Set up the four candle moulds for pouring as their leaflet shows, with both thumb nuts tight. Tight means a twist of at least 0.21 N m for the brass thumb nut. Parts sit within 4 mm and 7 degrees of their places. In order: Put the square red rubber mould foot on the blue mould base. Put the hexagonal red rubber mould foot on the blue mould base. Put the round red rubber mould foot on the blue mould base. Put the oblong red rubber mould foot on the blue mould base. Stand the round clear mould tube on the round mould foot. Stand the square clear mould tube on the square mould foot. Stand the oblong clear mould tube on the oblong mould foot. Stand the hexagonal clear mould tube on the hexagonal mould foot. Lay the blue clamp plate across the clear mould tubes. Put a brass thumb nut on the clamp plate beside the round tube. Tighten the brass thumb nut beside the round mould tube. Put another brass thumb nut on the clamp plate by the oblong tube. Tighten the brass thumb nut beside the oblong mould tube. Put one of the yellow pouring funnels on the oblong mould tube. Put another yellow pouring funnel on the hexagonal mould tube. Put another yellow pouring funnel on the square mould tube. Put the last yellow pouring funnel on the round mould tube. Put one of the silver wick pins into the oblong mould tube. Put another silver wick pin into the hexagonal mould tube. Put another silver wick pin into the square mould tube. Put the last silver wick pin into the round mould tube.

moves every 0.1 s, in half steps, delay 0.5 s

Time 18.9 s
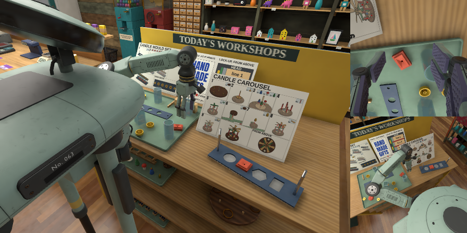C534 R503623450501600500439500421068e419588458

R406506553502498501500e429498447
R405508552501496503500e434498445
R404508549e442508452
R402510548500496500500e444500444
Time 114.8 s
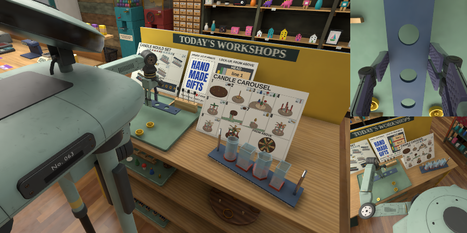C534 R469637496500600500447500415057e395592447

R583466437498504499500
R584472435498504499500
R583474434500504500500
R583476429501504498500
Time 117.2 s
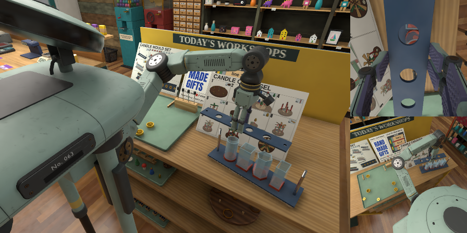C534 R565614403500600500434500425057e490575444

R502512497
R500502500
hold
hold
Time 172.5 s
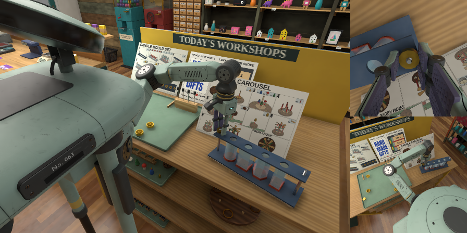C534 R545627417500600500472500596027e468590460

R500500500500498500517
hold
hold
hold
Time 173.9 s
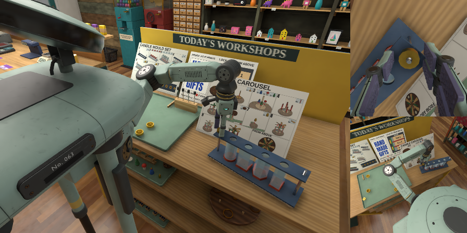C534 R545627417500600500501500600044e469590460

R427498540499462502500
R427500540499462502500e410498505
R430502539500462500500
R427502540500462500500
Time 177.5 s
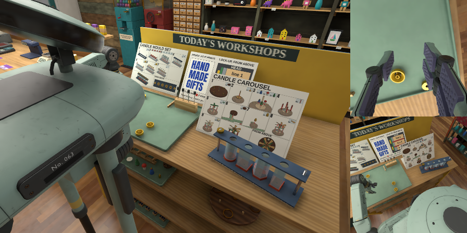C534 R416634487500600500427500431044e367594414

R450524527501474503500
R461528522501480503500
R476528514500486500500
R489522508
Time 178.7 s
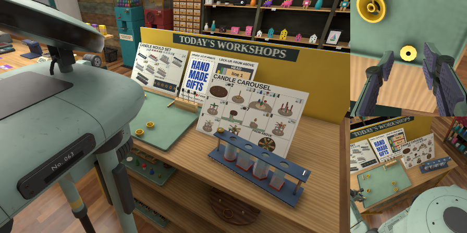C534 R390647502500600500467500406044e366599415

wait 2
R500510500
R500522500
R500530500498502499500
R500532500
R500528500
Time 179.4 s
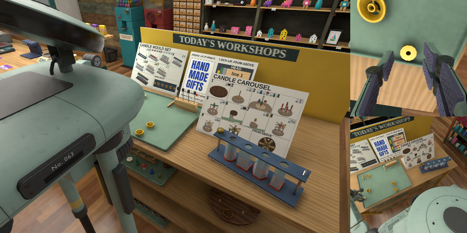C534 R390646502500600500467500406044e366599415

R500520500
R500512500
R500508500
hold
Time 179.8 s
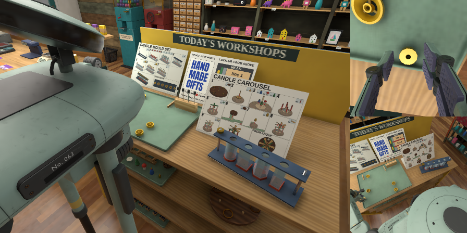C534 R390652502501600500466500406044e365602416

hold
hold
R500500500500500500474
hold
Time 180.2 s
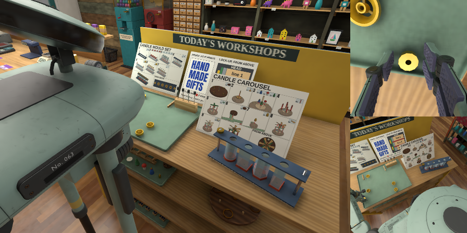C534 R390655502501600500466500406044e365603416

hold
hold
hold
hold
hold
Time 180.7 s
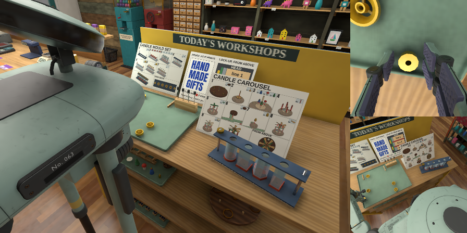C534 R390655502501600500466500406038e365603416

hold
hold
hold
R500482500
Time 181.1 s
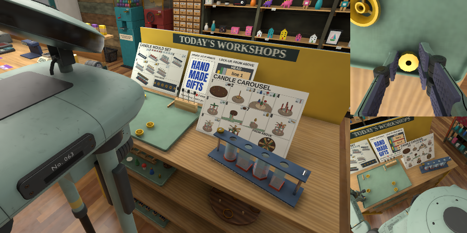C534 R390655502501600500466500406029e365603416

R505462496501498503500
R524448486501494503500
R545444472500490500500
R568454456500484500500
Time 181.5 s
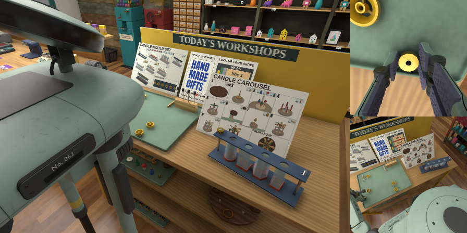C534 R390655502501600500466500406029e365603416

R584466444500478500500
R593472440498476499500
R595474441498476499500e508464490
R592474441498478499500e510462494
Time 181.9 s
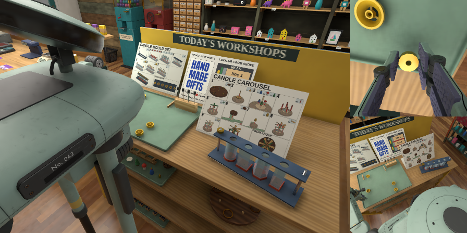C534 R397644498499600500471500404029e366598414

R596474439499476497500e514462499
R596472439499476497500
R596474439499476497500
R596474439498476499500e518488526
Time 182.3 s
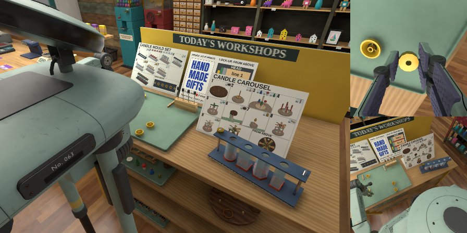C534 R414639487499600501486501401029e366591411

R595476441498476499500e521494537
R594476442497478498500e523498545
R599476438499476497500e531502556
R596476439499476497500e537504562
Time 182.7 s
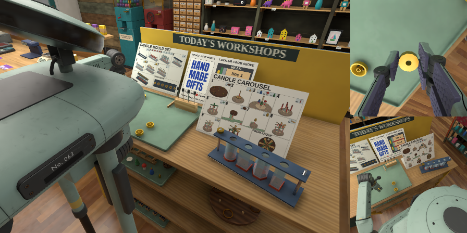C534 R434633474499600501504501400029e370582411

R593478440498476499500e545500566
R596478439498476499500e557484562
R598478440498476499500e566480562
R597478437498476499500e576482565
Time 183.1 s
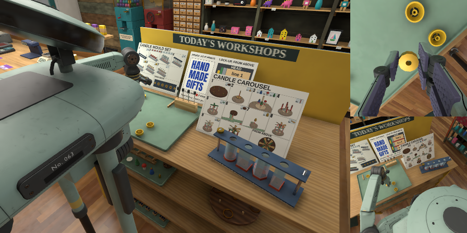C534 R454628461499600501521501402029e375581420

R594480438498476499500e581484564
R595482441499476497500e592492565
R598480440501476498500e607502571
R595482441501478498500e615504564
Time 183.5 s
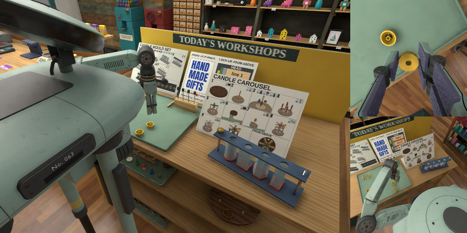C534 R474623448499600500538501408029e387578433

R596482439498476499500e621496549
R597484437498476499500e628500542
R597484437499476497500e629500528
R595486441501476498500e626498515
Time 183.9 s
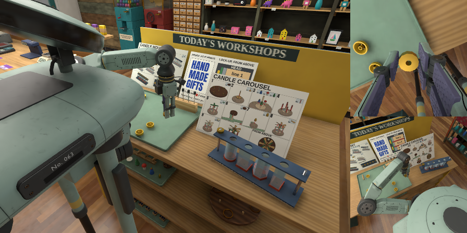C534 R494619435499600500554501416029e407576447

R595486441501476498500e627500507
R596488439498476499500e625498494
R597492437498476499500e621500485
R596496439501476498500e617500476
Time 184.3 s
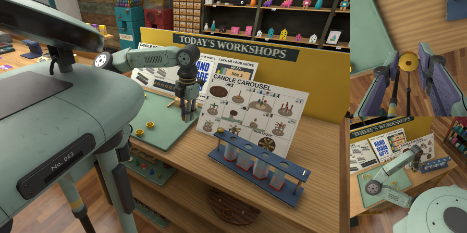C534 R515616422499600500568500426029e434575456

R595500441501476498500e612508471
R598502440499476497500e612512464
R598504440499476497500e600502453
R597504437501474498500e591492443
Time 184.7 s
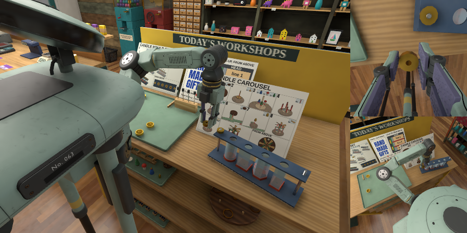C534 R535613409499600499580501440029e461575455

R597504437501474498500
R598506440499476497500
R596506443500476496500
R599506441502476497500
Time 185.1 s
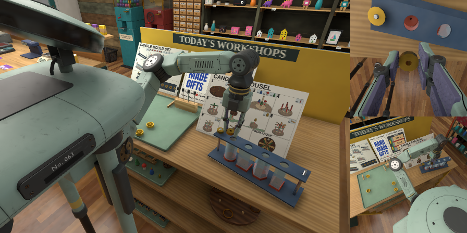C534 R555613396499600499589501454029e485576447

R597506442501476498500
R591506443499478497500
R582508452500480496500
R570510461502482497500
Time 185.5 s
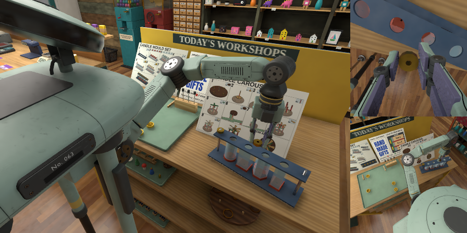C534 R578615381499600500597501474029e504574431

R556516469501486498500
R538518480499492497500
R523518492499496497500
R510510499
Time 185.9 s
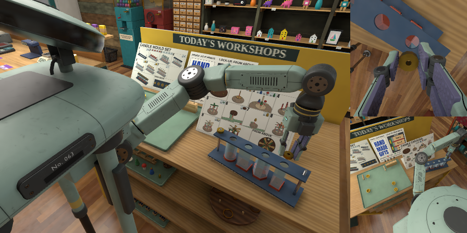C534 R595616370499600499599501488029e518577412

R502504501
hold
hold
hold
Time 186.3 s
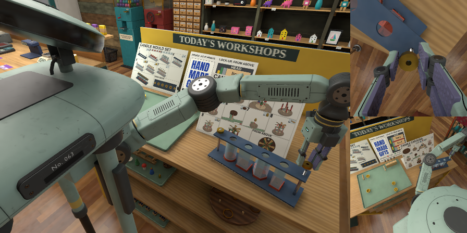C534 R603619364500600500600500495029e524580402

R500502500
R500506500
R500510500
R500510500
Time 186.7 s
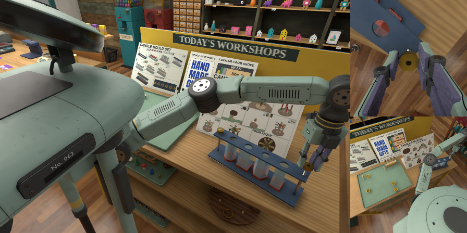C534 R604620365500600499600500495029e524581402

R500510500
R500512500
R500512500
R500512500
R500510500
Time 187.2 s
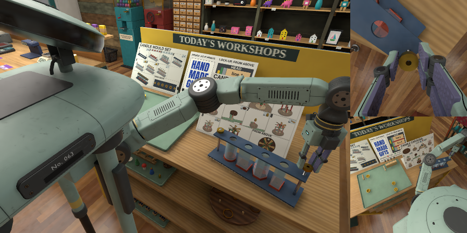C534 R604621365500600500600500495029e524581403

R500508500
R500506500
R500504500
R500504500
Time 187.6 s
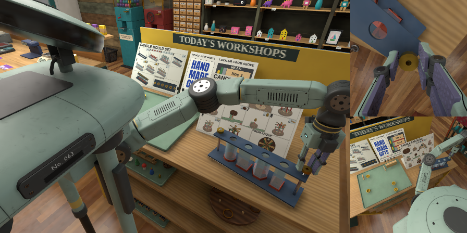C534 R604624365500600499600500495029e524582404

R500498500
hold
hold
hold
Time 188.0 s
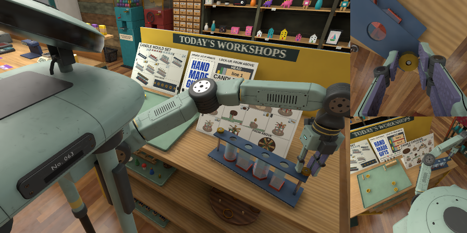C534 R604625365500600500600500495029e524583404

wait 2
R500498500500500500515
R500498500502500501508
hold
R500500500
hold
R499500497
R498500495
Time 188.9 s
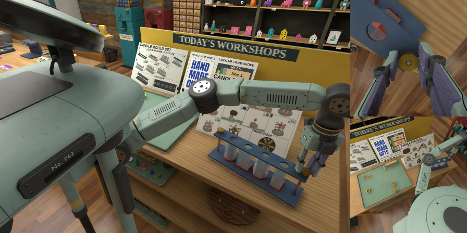C534 R604625365500600500600500495035e525583404

R498500492
R499500493
hold
hold
hold
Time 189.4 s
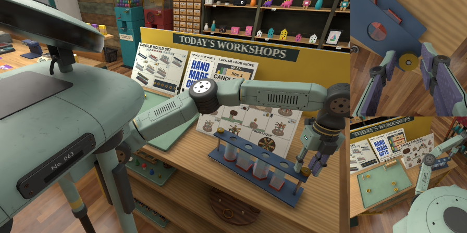C534 R604625364500600500600500495037e525583403

hold
hold
R498502499
hold
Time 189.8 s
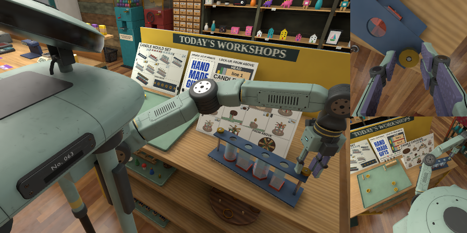C534 R604625363500600500600500495037e525583403

R500502500
hold
hold
R500500500500500500480
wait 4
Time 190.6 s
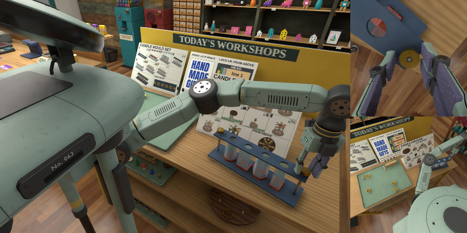C534 R603625363500600500600500495037e525583403

hold
hold
hold
R500500500500502500500
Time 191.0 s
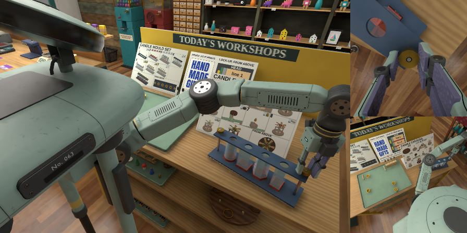C534 R604625363500600500600500495028e525583403

R500500500500516500500
R500500500500538500500
R500500500498570499500
R500500500498598499500
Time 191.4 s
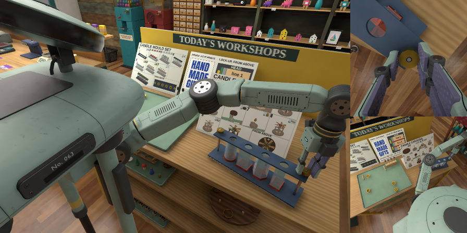C534 R604625363500600500600500495027e525583403

R500500500500610500500
R500500500500610500500
R500500500500612500500
R500500500500614500500
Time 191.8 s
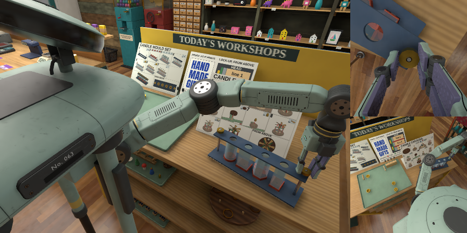C534 R604626363500600500595500468027e525583403

R500500500500612500500
R500500500500612500500
R500500500500614500500
R500500500500610500500
